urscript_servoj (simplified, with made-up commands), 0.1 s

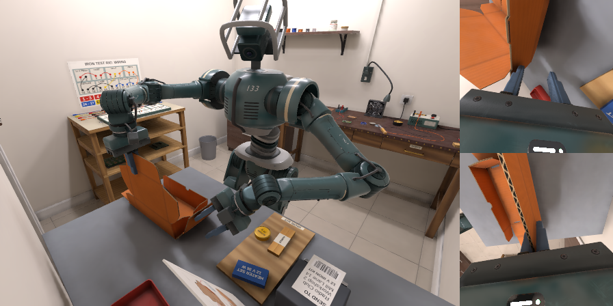R joints 95 10 -86 60 -86 98 -43, 551 -43 205, -6 0 -100, 100 6 -6, 2. L joints 27 58 -36 111 -100 47 45, 491 196 91, 47 -61 -64, -6 70 -71, 45. Torso joints 427. Base. Camera 788 576 551, -65 -62 -44, -69 73 0
right: servoj([1.6493, 0.1678, -1.5004, 1.0428, -1.4982, 1.7147, -0.7438])
right: rq_move(249)
left: servoj([0.4672, 1.0193, -0.6275, 1.9307, -1.7517, 0.8234, 0.7849])
left: rq_move(151)
set_torso([0.427])
set_base([0.000, 0.000, 0.0000])

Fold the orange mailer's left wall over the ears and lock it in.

right: servoj([1.6370, 0.1695, -1.5035, 1.0539, -1.4891, 1.7193, -0.7364])
right: rq_move(255)
left: servoj([0.4697, 1.0194, -0.6275, 1.9291, -1.7463, 0.8281, 0.7810])
